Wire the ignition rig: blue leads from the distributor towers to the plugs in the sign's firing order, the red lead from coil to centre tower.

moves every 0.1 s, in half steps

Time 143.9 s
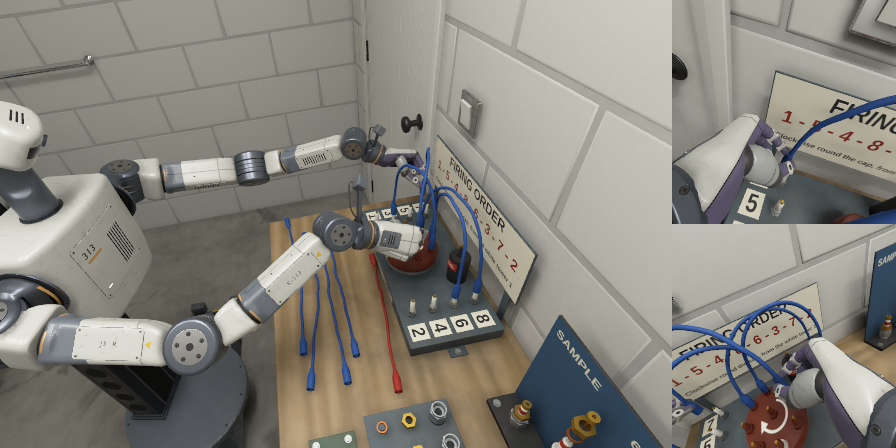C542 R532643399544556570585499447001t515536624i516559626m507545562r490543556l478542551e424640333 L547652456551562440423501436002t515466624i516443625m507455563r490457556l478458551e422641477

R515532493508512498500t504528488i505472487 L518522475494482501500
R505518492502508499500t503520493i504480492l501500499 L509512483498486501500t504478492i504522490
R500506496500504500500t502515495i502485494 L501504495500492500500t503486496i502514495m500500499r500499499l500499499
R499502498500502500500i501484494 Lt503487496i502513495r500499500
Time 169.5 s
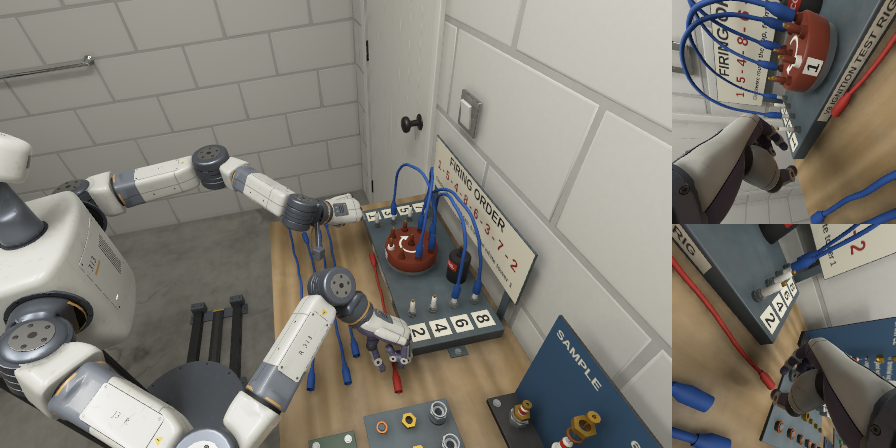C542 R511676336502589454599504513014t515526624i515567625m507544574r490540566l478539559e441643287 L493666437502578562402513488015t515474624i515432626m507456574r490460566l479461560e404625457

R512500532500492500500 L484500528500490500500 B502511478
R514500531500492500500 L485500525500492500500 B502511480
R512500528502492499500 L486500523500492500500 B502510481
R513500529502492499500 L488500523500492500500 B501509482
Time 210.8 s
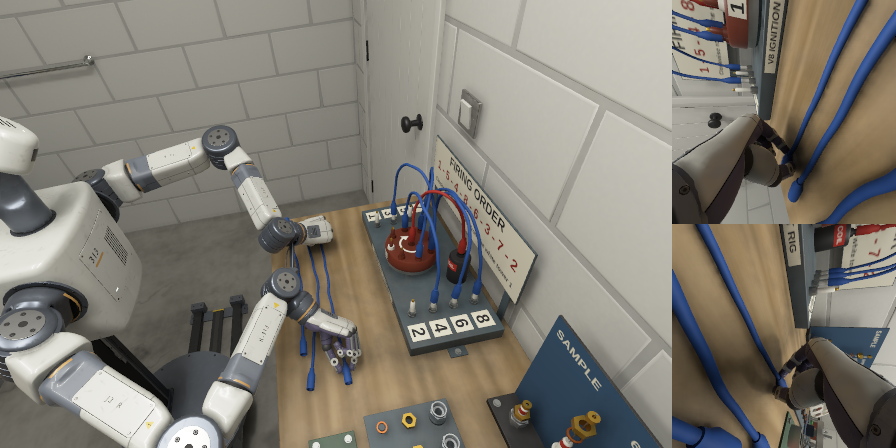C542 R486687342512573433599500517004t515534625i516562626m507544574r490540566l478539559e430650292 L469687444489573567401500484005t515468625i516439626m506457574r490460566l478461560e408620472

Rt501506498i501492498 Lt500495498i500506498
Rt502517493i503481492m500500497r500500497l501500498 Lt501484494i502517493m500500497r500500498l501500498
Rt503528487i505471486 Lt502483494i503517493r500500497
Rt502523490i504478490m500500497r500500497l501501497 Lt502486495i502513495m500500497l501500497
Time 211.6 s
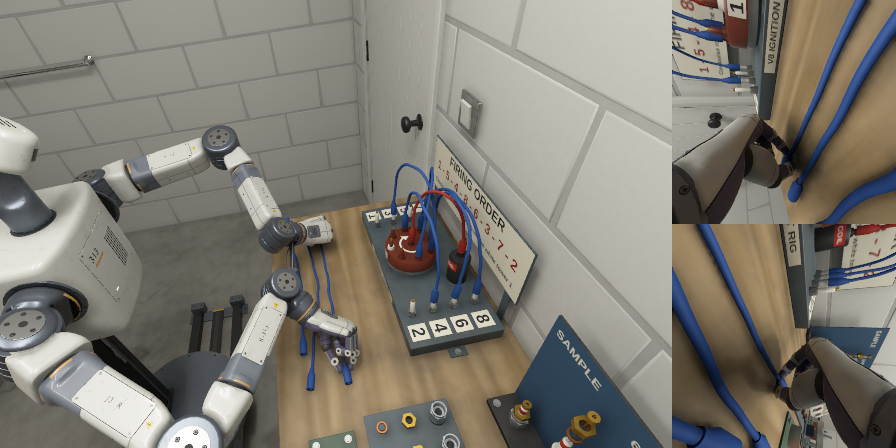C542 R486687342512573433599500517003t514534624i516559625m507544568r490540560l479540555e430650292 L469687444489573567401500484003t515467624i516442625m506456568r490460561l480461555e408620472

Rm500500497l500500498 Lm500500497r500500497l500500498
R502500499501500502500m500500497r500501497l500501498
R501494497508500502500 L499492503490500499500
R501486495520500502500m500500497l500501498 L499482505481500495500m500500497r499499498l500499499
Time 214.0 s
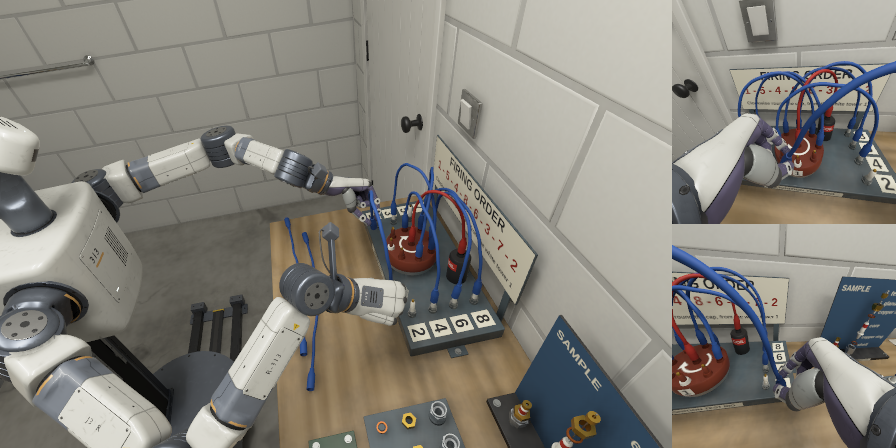C542 R514648360522582552596492472003t515535624i516560625m507545562r490543555l478542550e427648286 L509643411541581458419511443002t513465624i517442625m507455563r490457555l478458551e407619474

R549506536537514499500t502516494i503484494r500500501 L559504446465488493500
R545516536535514500500t502519493i503480492 L554512451466486495500
R540524527526514501500t503522491i504477490 L549518466474486495500
R533530515516516500500t502514495i502485494m500500499r499500499 L542520481484484496500
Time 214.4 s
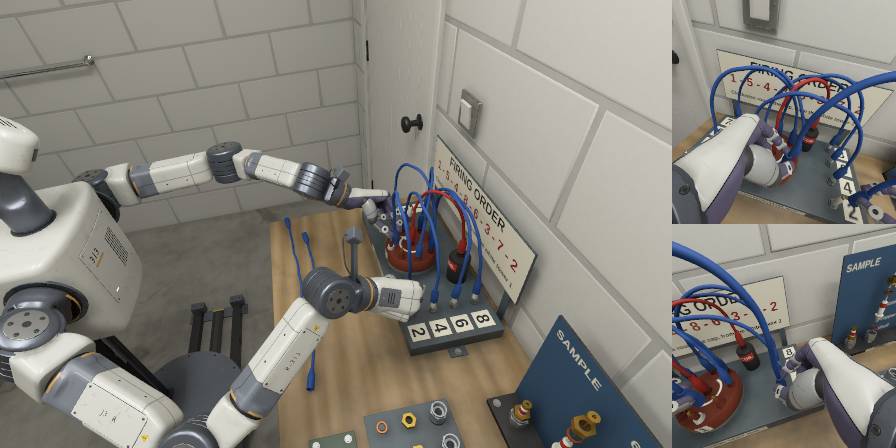C542 R524652367527570566592500462002t515535624i516559625m507545563r490543556l478542551e429653294 L521645402548570447425501434002t513465624i517442625m507455563r490457555l478458551e412625462

R519524505506512499500t502512496i502487495 L529516494492486498500
R509512499502508499500 L513508499497490499500t508471487
R502506499 L504502502t507478491i503520491
Lt506487495i501513495m500500499
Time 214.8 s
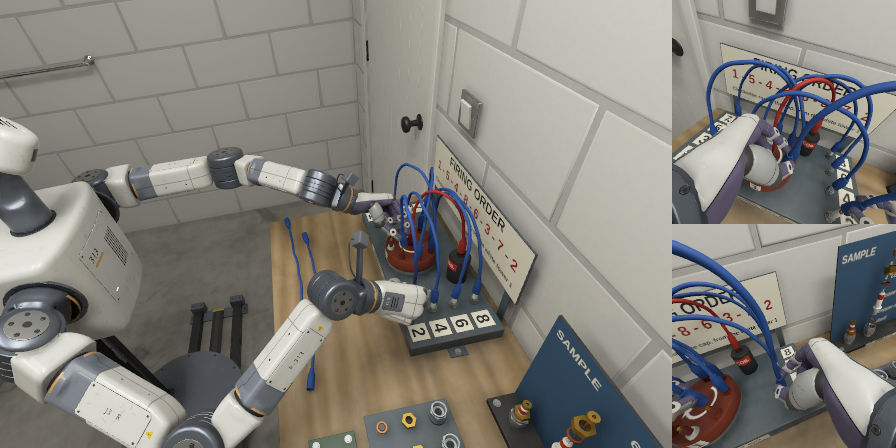C542 R526654367531568566590500457003t515535624i516560625m507545562r489543555l478542550e430655296 L524647402552568448429500430001t515465624i522442625m507455563r490457555l478458551e413626456

Lt505488496
hold
Li500512495
L500500500
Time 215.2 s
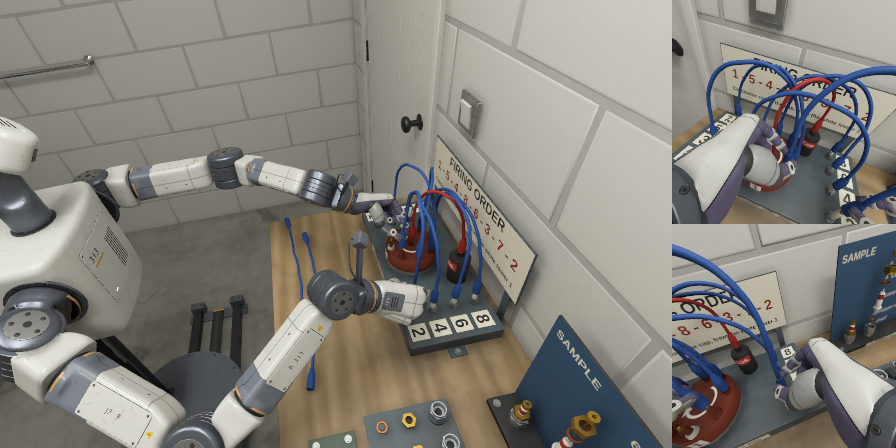C542 R526655367531568566590500457003t515535624i516560625m507545562r489543555l478542550e430655296 L524647402552568448429500430003t518466624i516442625m507455562r490457555l478458551e413626456

hold
R500502500t502515495i503484494m500500501 L500502500t501484495i502514495m500500501
R501506497t502516495i503483494 L498508504i503516494
R501512497 L497514507
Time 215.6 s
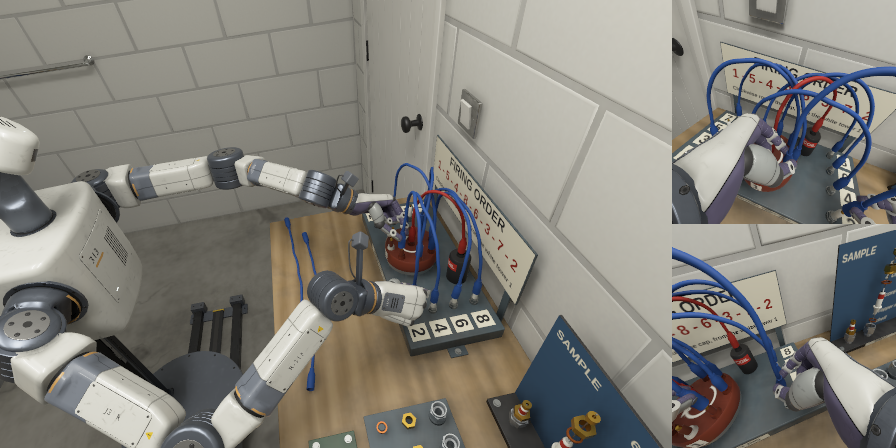C542 R526655367531568566590500457003t515535624i516560625m507545563r489543555l478542550e429655296 L523648402552568448429500430003t518466624i516441625m507455562r490457555l478458551e413627457

R501514497t502516494 L500516507
R500514500 L501514502501500502500t500484495
R499516503496500500500 L502518499503500505500e502496492
R500522504491500501500 L502522496504500507500
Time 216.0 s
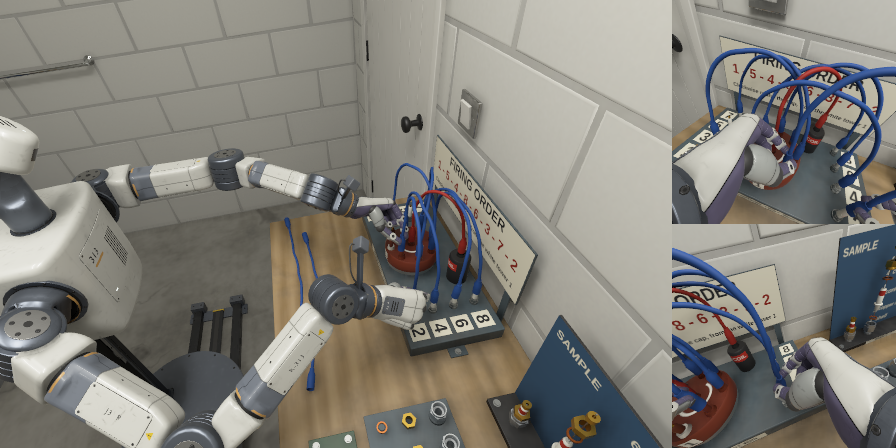C542 R526659367531570565590499457002t515535624i516560625m507545563r489543555l478542550e429656296 L524651402550570449429499430003t517466624i516441625m507455563r490457555l478458551e413628457

R500528504491500501500 L504526500503500510500
R502532503492502502500 L504532500503500510500
R502540503493504504500t501518494i503480492 L505538497502496508500t501482493i503520492
R504550502495508508500t501522491i504476489 L508544498501492506500t501478491i504523490
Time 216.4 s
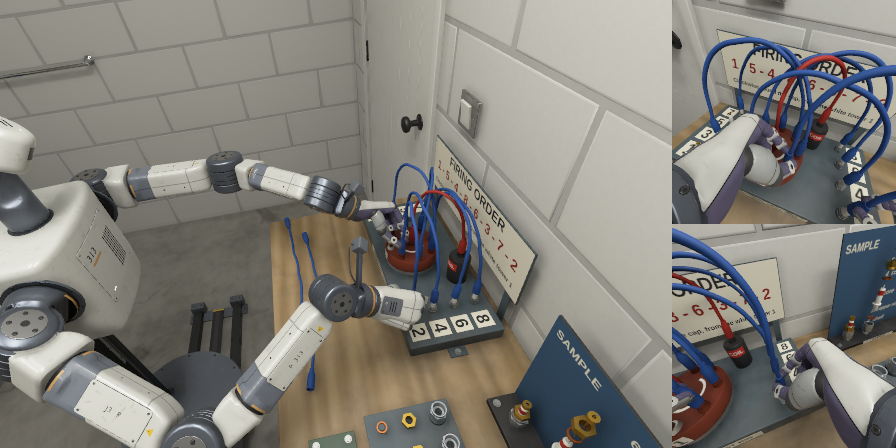C542 R526662367533572561590497456002t517535624i516560625m507545563r489543555l478542550e429657297 L524654402548572451430498429003t519466624i517441625m507455563r490457555l478458551e414628454

R505552501497512507500t501526489i505472487 L508550498501486506500t501474488i504527487
R507556503496518509500t502530486i506470485 L509550495502482508500t501470486i506530485
R508556505496520509500t502534483i506467482 L509548495502480508500t501467483i507533482
R508550505495518508500t502535481i506465480 L509548495501482506500t501465482i507535480
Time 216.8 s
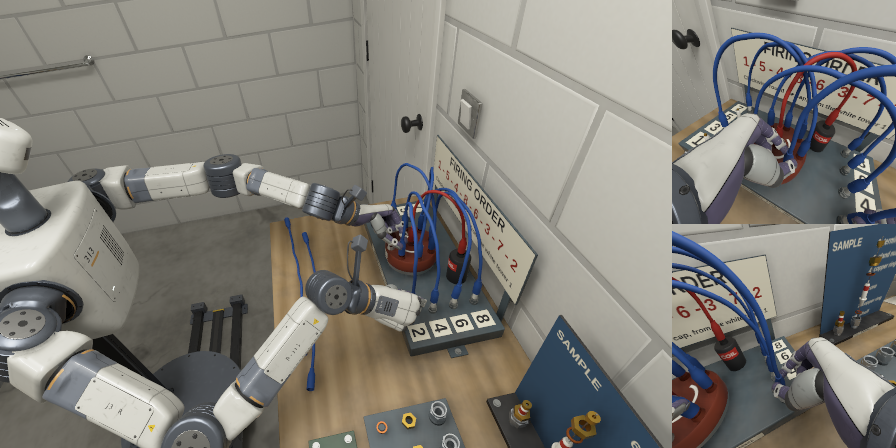C542 R525663367539572557584498446002t518536624i517559625m507545563r489543555l478542550e429659300 L524655403553573457439498421002t519465623i517441625m507455563r490457555l478458551e415628449

R508542505497512507500t502535482 L509542495501488506500
R508532505499506505500 L507532496500494504500
R507518503499502503500 L507520496499496503500
R504508502501502502500e501496495 L505510497
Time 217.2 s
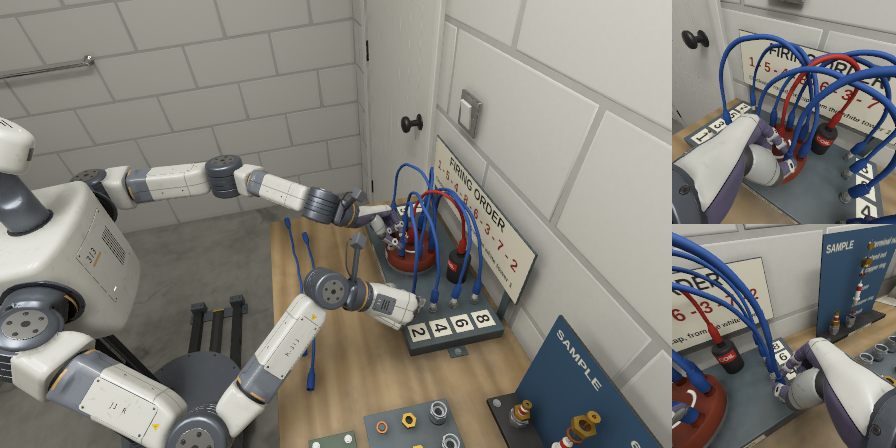C542 R525663367542572555582497443001t517536623i517560625m507545563r489543555l478542550e429659300 L524655402556572459442498418002t519465623i517441625m507455563r490457555l478458551e415628449

R504506502 L503508498499500503500e501496502
Le499496503
hold
hold
hold
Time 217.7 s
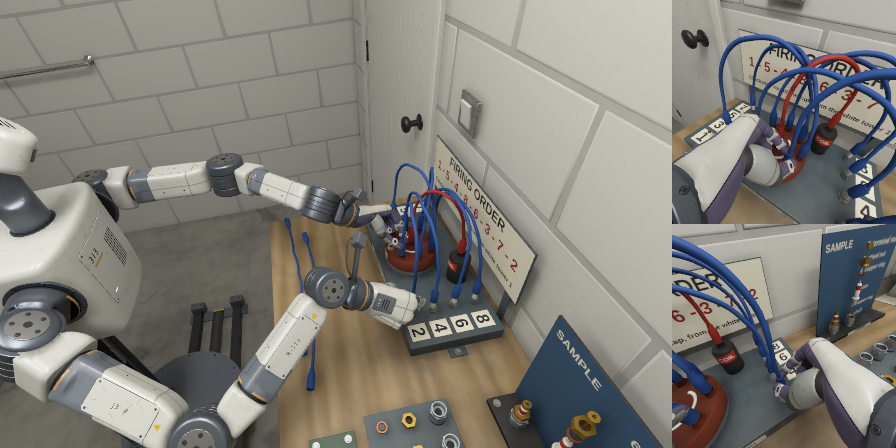C542 R525663367542572556581498442001t516536623i517560625m507545563r489543555l478542550e430659300 L524655402555572459442498418002t518465623i517441625m507455563r490457555l478458551e415627449

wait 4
R503504501500500500500t503525489i504474488 L503506498t502475489i504526488
R503500501t501508498i501492498 L501502497500500500500t500492498i501508498
Rt500499500i500501500 Lt500501500i500499500
R503500501t500497500i500503500 L502502499t500503500i500497500
Rt500494500i500505500r500500501 Lt500506500i500495500
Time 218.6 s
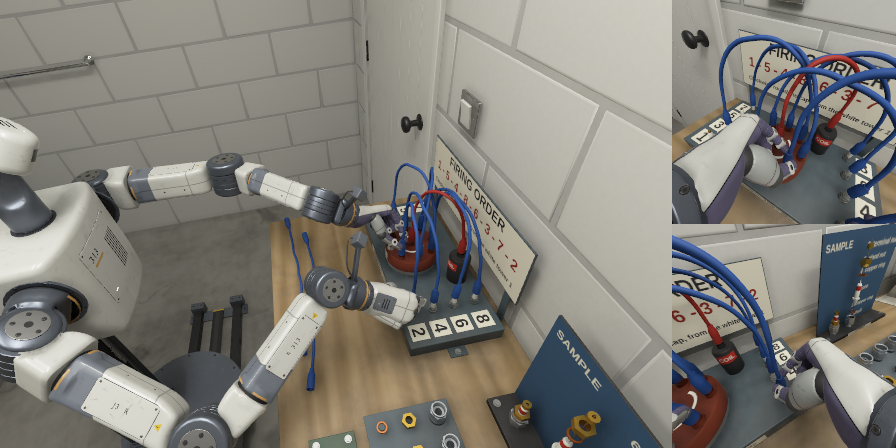C542 R525663367542572555581498442005t516534624i516562625m507545563r489543555l478542550e430659300 L524655402555572459442498418005t518467624i516439625m507455563r490457555l478458551e415627449

R498498497t500492500i499506500m500499505r500499502l500499501 L498500501t499507500i499494500m500500502r500501502l500501501
R482492478497498499500i499504500m500498507r500498506l501498505 L477494516t498506501m500502507r500502506l501502505
R461486456494498501500t499497501i499501500m499498508r501497505l501497505 L452486536504502502500t498503501i499498500m500502508r500502504l500502504
R441480440481494507500m499500503r500499506l501498506 L428482555518508510500m500501508r500501506l501501506e482478590
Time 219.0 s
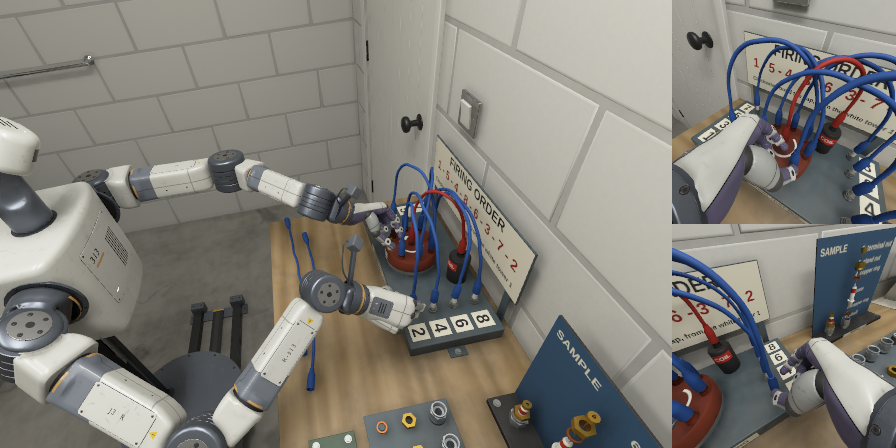C542 R522661363541573554582497443014t516526624i515567625m507543570r490541560l478540554e428658295 L519654405555573459442498419014t516474624i516433625m507457569r490459560l478460554e413627457

R430478437466488513500m500500502r500499505 L415480561530514519500m500501503r500501505
R424480440456486517500m500500502r500500504l500501503 L409486562537518527500t499499500m500500502l501500504
R423488446452486517500m500500502l500500502 L410494559538520528500m499499502l500500502
R425494457452486517500m500500502r500500501 L413502557540520527500r500500502
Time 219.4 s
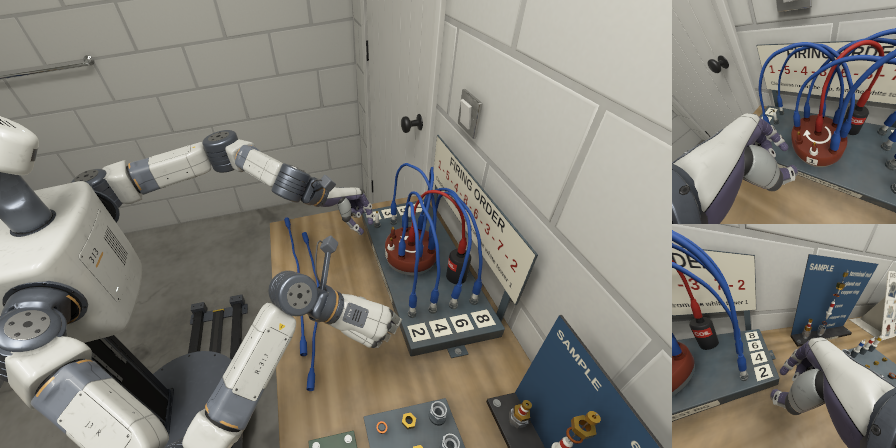C542 R507658350530589535587490451014t515526625i515567626m506543572r490540565l478539559e424652284 L501652418539588473433507426013t515473625i515433625m507457573r490460565l479461559e408621473

R424498464453484519500m500501502e494462471 L415510553540518527500e473466549
R425504473453484519500 L420514549541518529500m500500501e476464538
R428508478453486519500 L424520544538518528500
R430514484453486519500 L427526542539520530500
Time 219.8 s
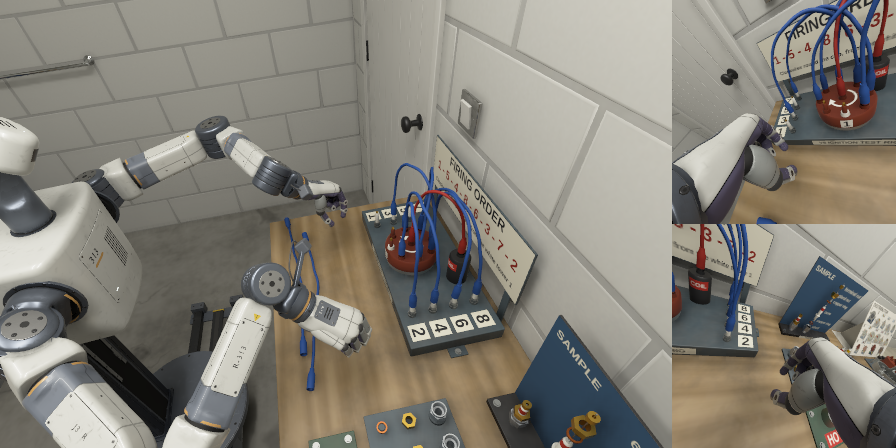C542 R491659342517598506593487465014t515526625i515567626m506544574r490540566l478539559e424646279 L483655429519598495422512438013t515473625i515433625m506457574r490460566l478461559e403615482

R435520490452486517500 L432532539540518527500
R440524494452486517500 L438534533540518527500
R443530499453486519500 L442540528540518527500
R449534505453484519500e520466518 L451542523538518528500
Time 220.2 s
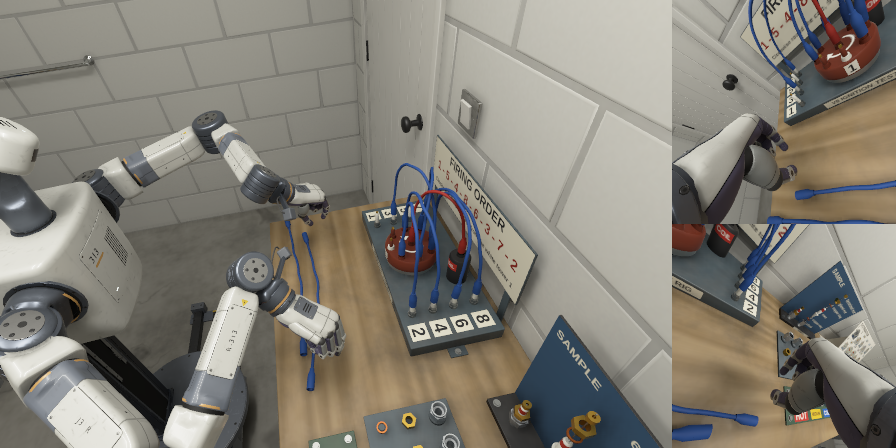C542 R478663339506596474597488479014t515526625i515567626m506544574r490540566l478539559e426644282 L469662437501598522413511453013t515473625i515433625m506457574r490460566l478461559e401613484

R457538507455484518500e523426512 L458546519537518527500
R464542506454486516500e529410525 L466550513537518527500
R470546504455488518500e531420535 L471552510537518527500
R480544505461488517500e529442543 L481546504532516523500
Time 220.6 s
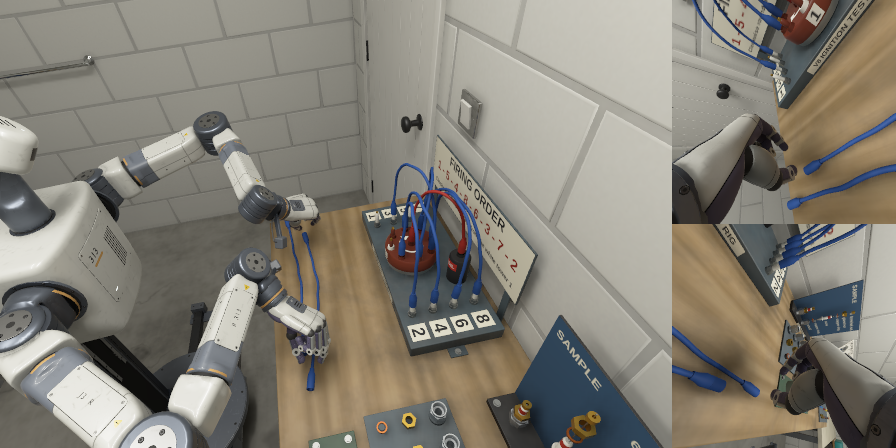C542 R469671340500583444600495492014t515526625i515567626m506544574r490540566l478539559e431629287 L461671441487587547406504466013t515473625i515433625m506457574r490460566l478461559e403613481

R489538502469490511500e523466538 L490540503526512517500
R494528501481494507500e514480527 L497528499515508510500e510504485
R496522500e508490516 L497520499508504505500e505502490
R498512501498500501500 L497512499
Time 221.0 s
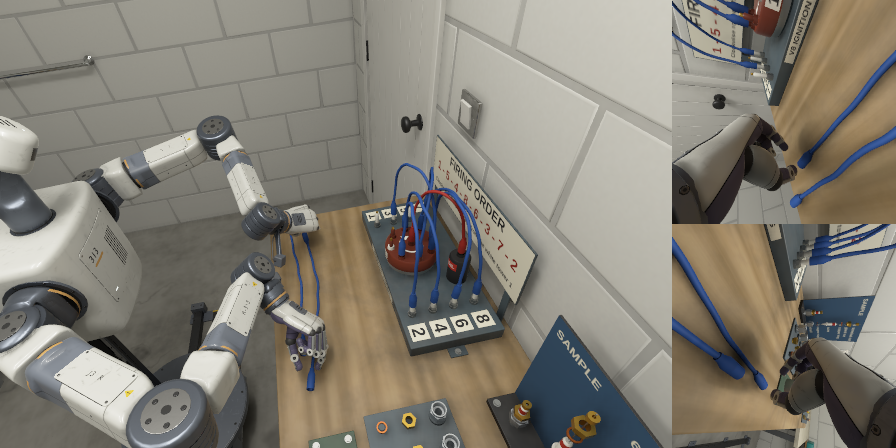C542 R468677339498573432600500497014t515526625i515567626m506544574r490540566l478539559e434623292 L459677442483579559404500473013t515473625i515433625m506457574r490460566l478461559e405614477

hold
hold
hold
hold
R502500503 L499500503500498500500 B500501498
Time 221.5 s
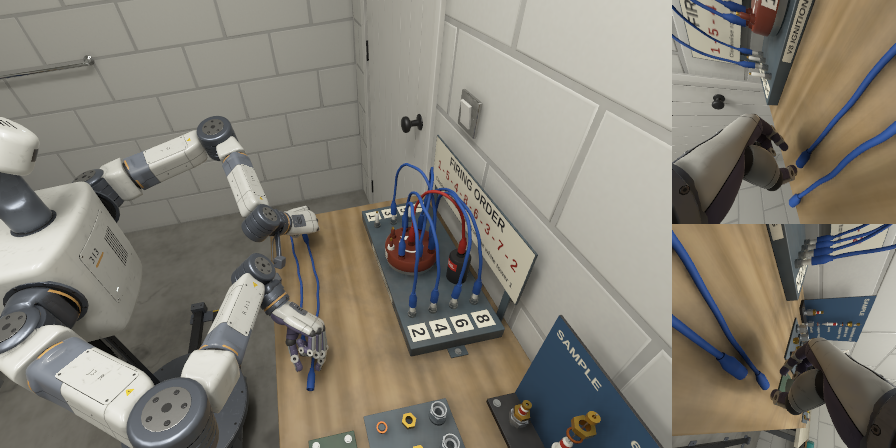C542 R468678339498573432600500497014t515526625i515567626m506544574r490540566l478539559e434623293 L459678442483579559404500473013t515473625i515433625m506457574r490460566l478461559e405614477

R504502507500498500500 L497500507 B500502495
R506500510500496500500 L495500510500496500500 B500503492
R507500515500494500500 L492500514500494500500 B501505488
R510500517500494500500 L489500516500494500500 B501506485
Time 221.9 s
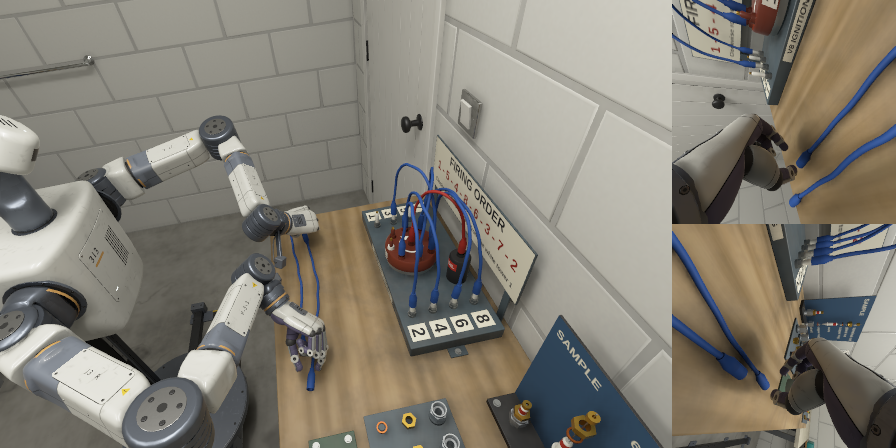C542 R468678339498573432600500497014t515526625i515567626m506544574r490540566l478539559e433623293 L459678442483579559404500472013t515473625i515433625m506457574r490460566l478461559e407615477

R513502522498492501500 L488502519500494500500 B500508483
R514500524500492500500 L486500520500492500500 B500508481
R514498527500490500500 L486500523500490500500 B500509479
R515500526500490500500 L486500523500490500500 B500509478
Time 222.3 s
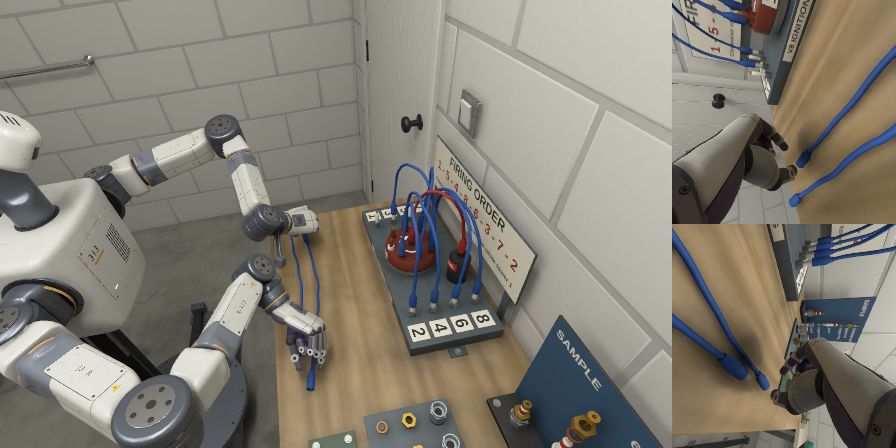C542 R468678340498573432600500497014t515526625i515567626m506544574r490540566l478539559e429623294 L459678442483579559404500472013t515473625i515433625m506457574r490460566l478461559e410615479

R517500525500492500500 L486500523500490500500 B500510477
R518500526500492500500 L487500524500490500500 B500510477
R517500527500490500500 L487500524500492500500 B500509478
R515500526500490500500 L487500522500492500500 B499508480
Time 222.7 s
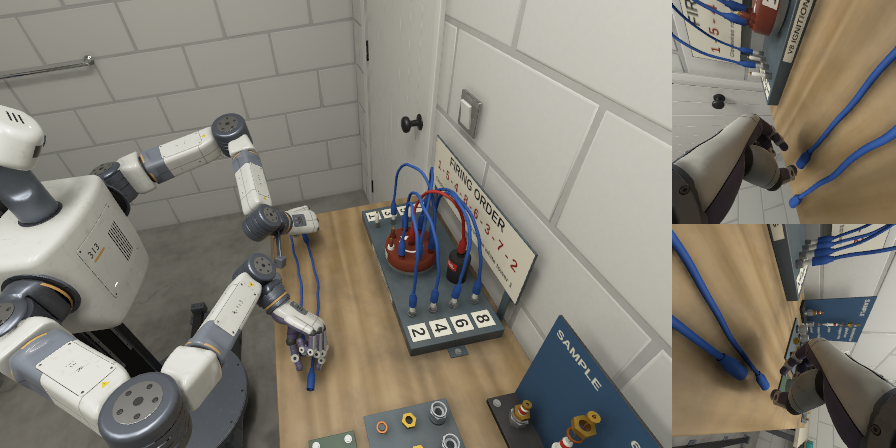C542 R468678340498573432600500497014t515526625i515567626m506544574r490540566l478539559e424623295 L459678442484579559404500473013t515473625i515433625m506457574r490460566l478461559e414615481

R515500521500492500500 L488500519500492500500 B499507482
R513500518502494499500e508492516 L489500516500494500500 B500507484
R512502516500494500500 L492502514500494500500 B500506487
R510502513500496500500 L496502512 B499504490
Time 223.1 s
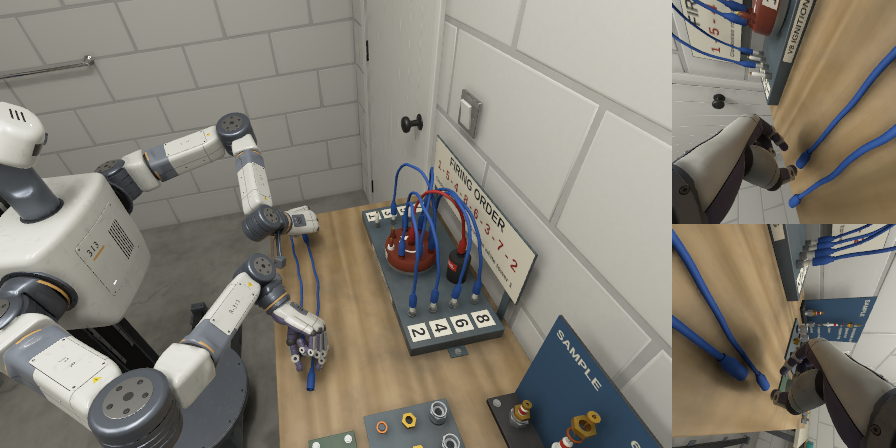C542 R468678340498573431600500497014t515526625i515567626m506544574r490540566l478539559e420622296 L459678442483579559404500472013t515473625i515433625m506457574r490460566l478461559e417615482

R505500509 L495500508 B499503493
L498498504500498500500
R500500500500498500500
hold
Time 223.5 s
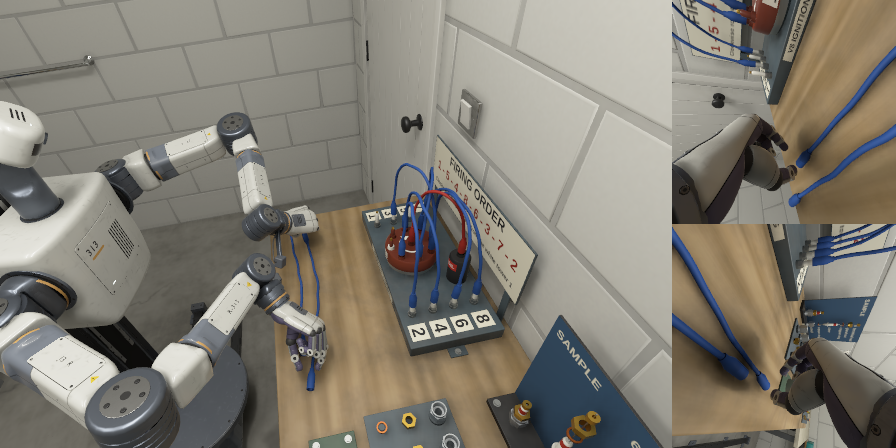C542 R468678340498573432600500497014t515526625i515567626m506544574r490540566l478539559e419622296 L459678442483579559404500472013t515473625i515433625m506457574r490460566l478461559e418616483

hold
R500498500
hold
hold
hold
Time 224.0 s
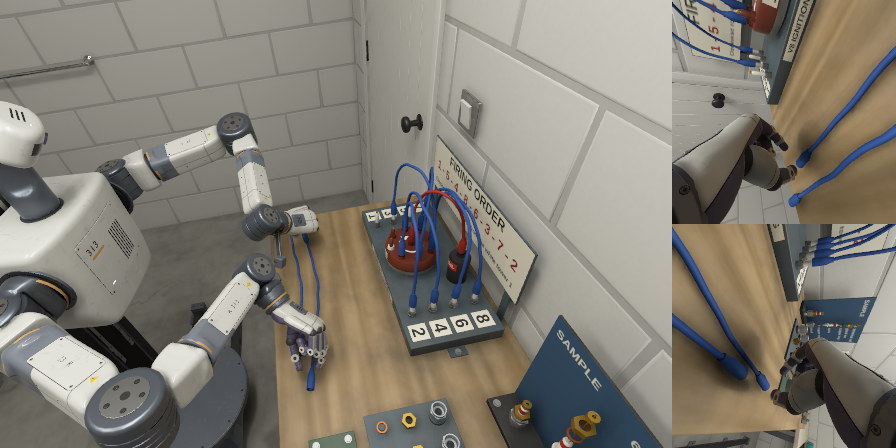C542 R468678340498573432600500497014t515526625i515567626m506544574r490540566l478539559e419622296 L459678442483579559404500472013t515473625i515433625m506457574r490460566l478461559e418616483

R502522499 L501520497500502500500e503498493
R502540499500502500500 L501538497e504492488
R502544499 L502540499500502500500
R503534501 L503532501
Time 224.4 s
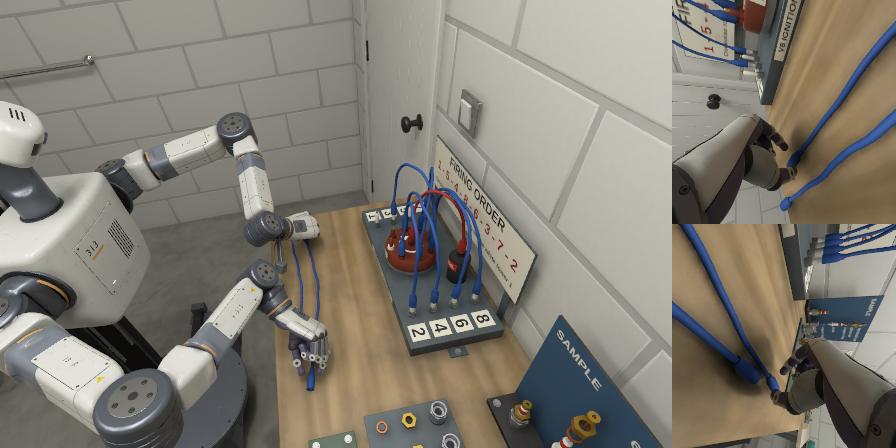C542 R468684340497573432600500496014t515526625i515567626m506544574r490540566l478539559e420625297 L459684442484579559404500473013t515473625i515433625m506457574r490460566l478461559e418615481

R501522502 L500522500
R498514501 L498514501
R500506500 L500506500
hold
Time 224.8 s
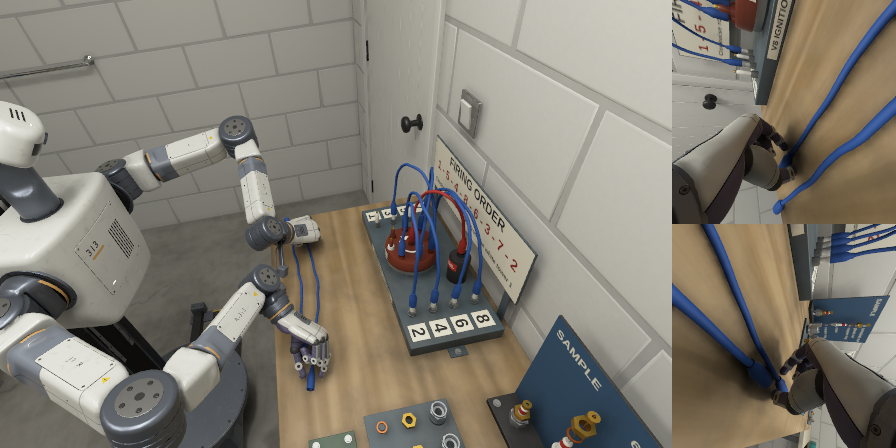C542 R468687340498573432600500496014t515526625i515567626m506544574r490540566l478539559e420627298 L459687442484579559404500473013t514473625i515433625m506457574r490460566l478461559e419617480

Rt500507500i500495500 Lt501494500i500505500
hold
Ri500494500 Lt500494500i500506500
Rt501506500i501494500 Lt500494500i500506500
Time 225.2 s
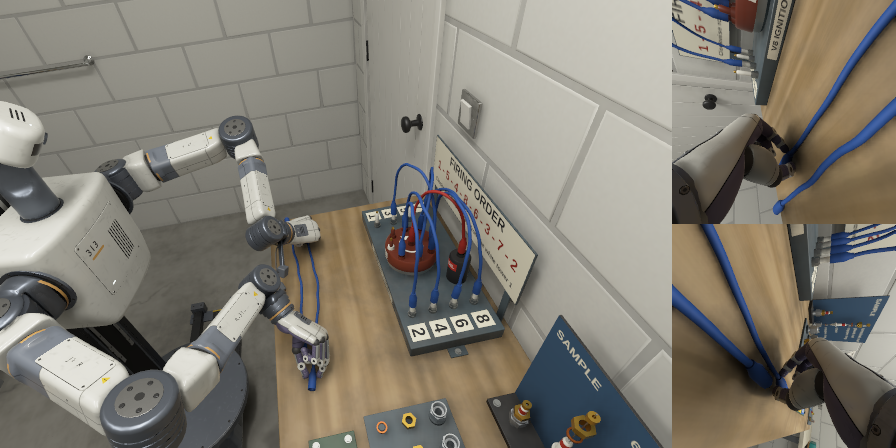C542 R468687340498573432600500496006t514533625i515563626m506544574r490540566l478539559e420627298 L459687442484579559404500473006t514468625i515438626m506457574r490460566l478461559e419617480

Rt501506500i501493500 Lt500494500i500506500
Rt501506498i501493498 Lt501498499i501503499
Rt502517493i503482493m500500498r500500498l501501498 Lt501488495i502513495m500500499r500500498l500500499
Rt503528487i505472486m500500497r500500497 Lt503477490i504523490m500500497r500500497l500500497
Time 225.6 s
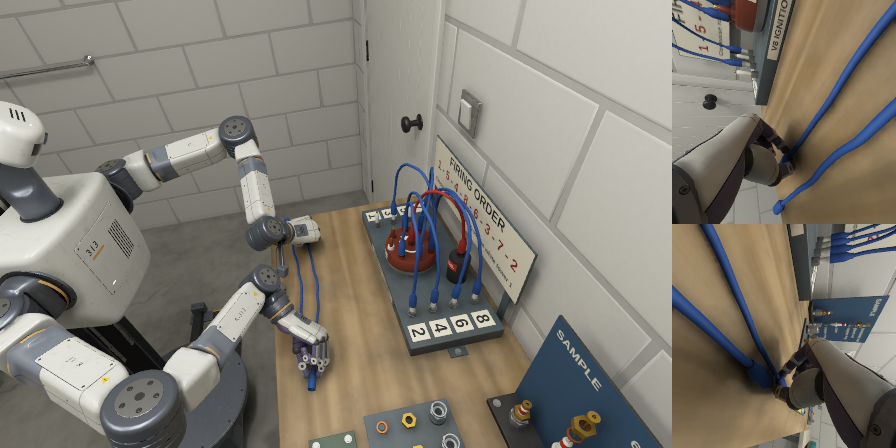C542 R468687340498573432600500496003t515535624i515560626m506544573r490540565l479539558e420627298 L459687442484579559404500473002t515466624i516440625m506457574r490460565l478461559e419617480

Rm500500497l501500497 Lt502480493i503519493l501500497
Rt504530486i506470485m500500497r500500497l501500498 Lt502486495i503514495m500500497r500500497
Rm500500497r500500497l500500498 Lt502486496m500500497r500500497l501499498
R500504500m500500497l500500498 Lm500500497l500500498
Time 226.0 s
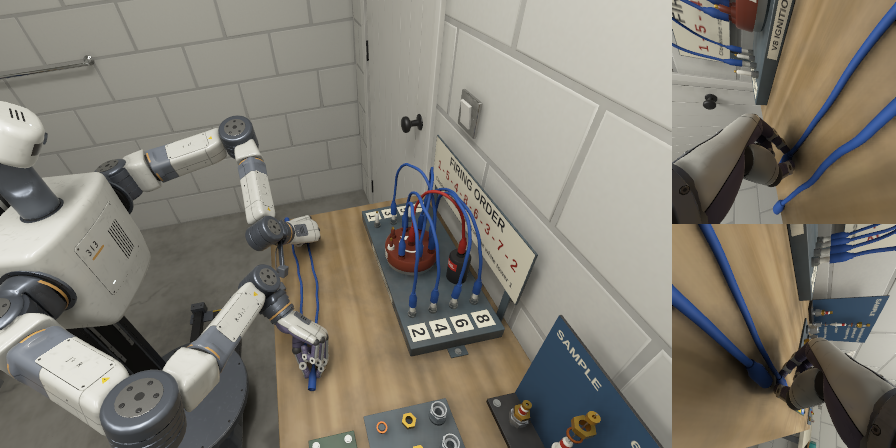C542 R468687340498573432600500496001t514536624i516560625m506544569r490540561l479540555e420627298 L459687442484579559404500473002t515465624i516440625m506456570r490460562l479460555e419617480

Rt504522491i504477490m500500497r500500497l500500498 Lt502483494i502517494m500500497r500500497l500500498
Rt503514495i503485494m500500497l500501498 Lt503480492i503520492m500500497r500500497l500500498
R501498497505498501500t503518494i503481493m500500497r500501497l500501498 L500498500496502500500m500500497l500499498
R501494497515496502500t503521492i501478491m500500497l500501498 L500492504486504499500t502486495i502514495m500500497r500499497l500499498
